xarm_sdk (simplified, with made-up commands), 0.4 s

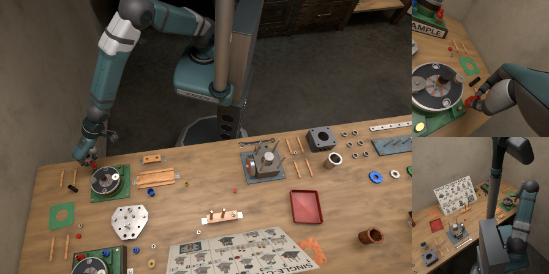R 350 569 115, 3 7 -100, 48 87 8, 0, tips 15 37 124, 16 58 125, 7 44 63. Base. Camera -208 810 1014, 15 -47 -87, -95 -30 -1
arm.set_servo_cartesian([350.1, 568.7, 115.5, 175.5, -0.4, 151.1])
arm.set_gripper_position(0)
arm.move_thumb(15.3, 36.7, 124.0)
arm.move_index(15.8, 58.4, 125.1)
arm.move_middle(6.7, 44.2, 63.1)
base.move(0.0, 0.0, 0.0)

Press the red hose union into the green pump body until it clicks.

arm.set_servo_cartesian([349.7, 568.4, 108.9, 175.4, -0.2, 151.0])
arm.move_thumb(16.1, 43.9, 121.8)
arm.move_index(16.7, 51.5, 122.9)
arm.move_middle(6.6, 44.1, 62.9)
